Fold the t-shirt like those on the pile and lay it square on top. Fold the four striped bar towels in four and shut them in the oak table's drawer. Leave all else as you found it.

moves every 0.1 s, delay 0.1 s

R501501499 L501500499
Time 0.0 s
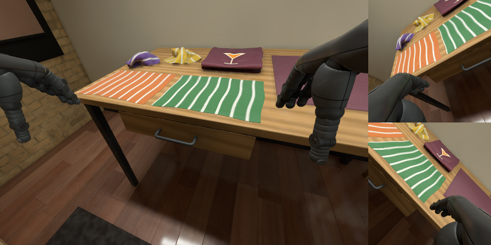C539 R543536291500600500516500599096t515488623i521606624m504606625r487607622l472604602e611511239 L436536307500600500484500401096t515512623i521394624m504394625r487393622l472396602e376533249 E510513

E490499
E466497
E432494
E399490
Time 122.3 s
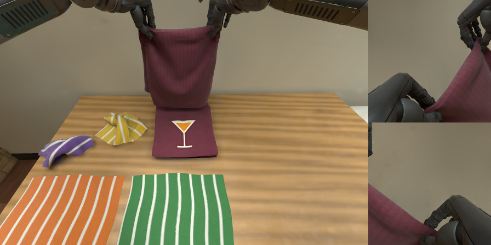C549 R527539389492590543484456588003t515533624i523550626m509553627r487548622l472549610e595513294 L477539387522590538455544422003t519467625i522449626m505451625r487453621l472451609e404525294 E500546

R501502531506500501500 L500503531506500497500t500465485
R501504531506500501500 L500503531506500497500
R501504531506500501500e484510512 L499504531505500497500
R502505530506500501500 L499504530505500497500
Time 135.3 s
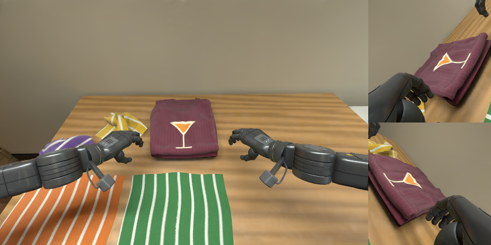C549 R552613319485595526452470582045t515516624i521577625m504577625r487577622l473579609e639550254 L460613317515595526452530417045t515483625i521423625m504423625r487422622l472421609e370563252 E500546

hold
L500499500
R500500500
R500500501
hold
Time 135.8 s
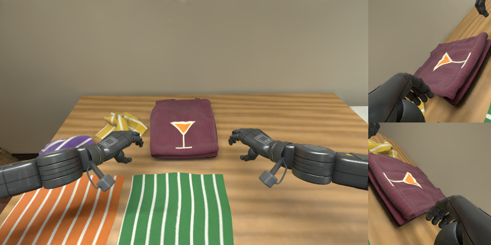C549 R552613319485596526452470582045t515516624i521577625m504577625r487577622l473579609e639550254 L460613317515596526452530417045t515483625i521423625m504423625r487422622l472421609e370563252 E500546

hold
hold
B497499500
B489494500
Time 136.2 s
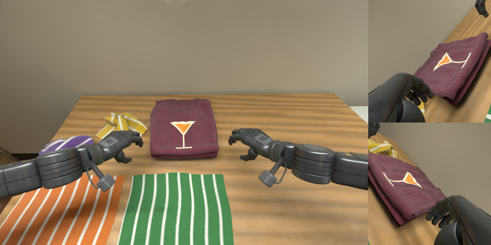C549 R552613319485596526452470583045t515516624i521577625m504577625r487577622l473579609e639550254 L460613316515596526452530417045t515483625i521423625m504423625r487422622l472421609e370563251 E500546

B477488500
B466482500
B456478500
B447474500
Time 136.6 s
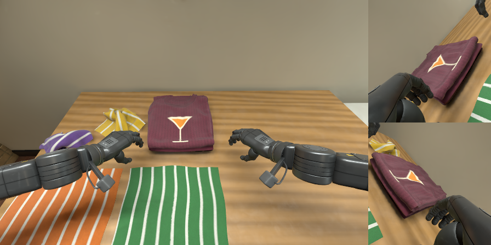C549 R553613317486596525452471583045t515516624i521577625m504577625r487577622l473579609e640550249 L461613314515596525452529417045t515483625i521423625m504423625r487422622l472421609e371563247 E500546

B440472501
B441471501
B443472500
B448474500
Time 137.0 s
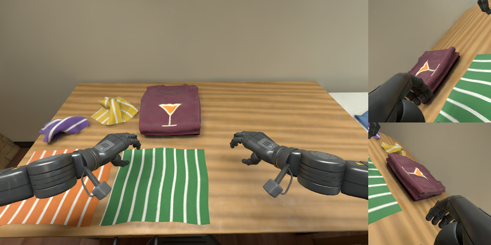C549 R552612313485595527452469582045t515516624i521577625m504577625r487577622l473579609e639551245 L459612312514595527453530417045t515483625i521423625m504423625r487422622l472420609e369562244 E500546

B455477500
B465481501
B476486501
B487492500
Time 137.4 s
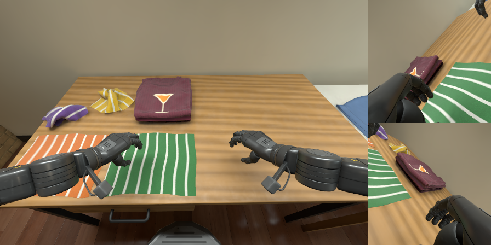C550 R552613314485595526452470583045t515516624i521577625m504577625r487577622l473579609e639551245 L460613312514596526452530417045t515483625i521423625m504423625r487422622l472420609e369562244 E500546

R498501498
hold
hold
hold
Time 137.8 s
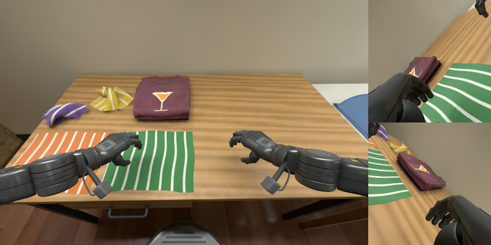C550 R552613313485596525452471583045t515516624i521577625m504577625r487577622l473579609e640550244 L460613311515596525452529417045t515483625i521423625m504423625r487422622l472420609e370562242 E500546

hold
hold
hold
hold
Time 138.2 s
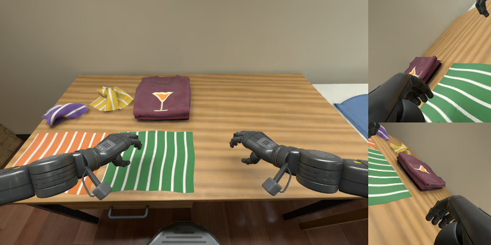C550 R552613313485595526452470583045t515516624i521577625m504577625r487577622l473579609e639551244 L460613311515596526452530417045t515483625i521423625m504423625r487422622l472420609e369562243 E500546

hold
hold
hold
R487500501498504499500 L494501501498496501500
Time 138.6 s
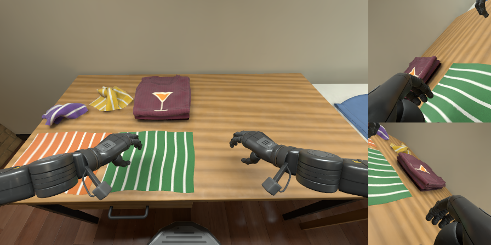C550 R552613313485596526452470583045t515516624i521577625m504577625r487577622l473579609e640551244 L460613311515596526452530417045t515483625i521423625m504423625r487422622l472420609e369562242 E500546

R472501504496509498500 L486501505496491502500
R456502508493514497500 L477503510493486503500
R448505510492517496500e441497599 L472505513492483503500
R447505509492517496500e431496590 L471506513492483503500
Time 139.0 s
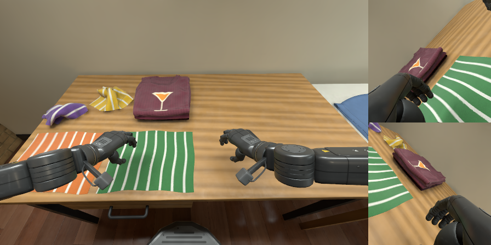C550 R538613316492598519466479592045t515516624i521577625m504577625r487577622l473579609e626550272 L452613314508598520466521408045t515483625i521423625m504423625r487422622l472420609e369561243 E500546

R450506508492516497500e430499571 L473507511492484503500
R456507506493514498500e437504551 L476508509493485502500
R461510505494513498500e445507538 L480509507493487502500
R466512505494511499500e452507528 L483511507494489501500
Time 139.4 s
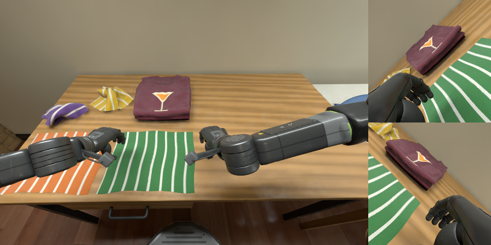C550 R520616319499599510485490598045t515516624i521577625m504577625r487577622l473579609e602551295 L443616318502599510485510402045t515483625i521423625m504423625r487422622l472420609e370561244 E500546

R470513505495510499500 L485513507495490501500
R476513504496508500500 L487514506496492501500
R481514502497506500500 L490514504497494501500
R487516501497504500500 L493516501498495501500
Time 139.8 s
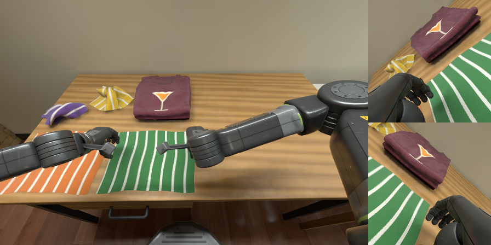C550 R510621321500600504497496600045t515516624i521577625m504577625r487577622l473579609e587554301 L437621321501600504497504400045t515483625i521423625m504423625r487422622l472420609e371562245 E500546

R492517500498503500500 L496517500499496500500
R496519499 L498519499499498500500
R499520498 L500520499
R500519498 L501519498
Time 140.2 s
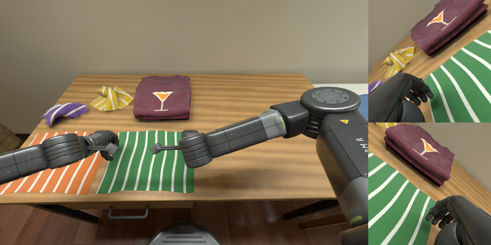C550 R507628322500600502500498600045t515516624i521577625m504577625r487577622l473579609e584559302 L436628321500600502500502400045t515483625i521423625m504423625r487422622l472420609e371564246 E500546

R501516498e498508499 L501516498
R501510498
L501504498
hold
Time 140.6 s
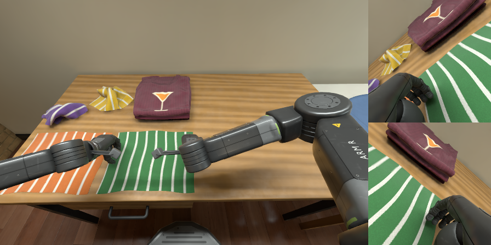C550 R507632322500600502500498600045t515516624i521577625m504577625r487577622l473579609e583561302 L436632321500600502500502400045t515483625i521423625m504423625r487422622l472420609e372566247 E500546

hold
hold
L500501499
hold
R501502497
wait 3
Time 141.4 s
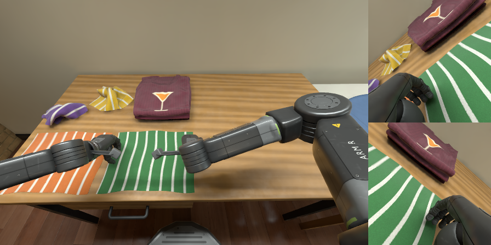C550 R507632322500600502500498600045t515516624i521577625m504577625r487577622l473579609e583562302 L436632322500600502500502400045t515483625i521423625m504423625r487422622l472420609e372566247 E500546

R502506498 L501506498
R502512498500501500500 L501512498
R502514498 L501515498
R501512498 L501512498
